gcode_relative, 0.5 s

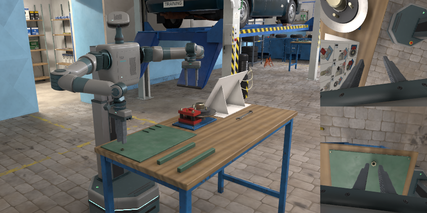R 598 -496 56, 0 0 -100, -100 6 0, 28. L 443 316 190, 0 0 -100, -92 -40 0, 60. Base. Camera 1704 -1426 621, -65 72 -27, 75 66 -3

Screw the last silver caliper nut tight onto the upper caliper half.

T1 G91 G1 X-0.6 Y0.1 Z-31.0 A0.0 B-0.7 C-0.5 S28.2
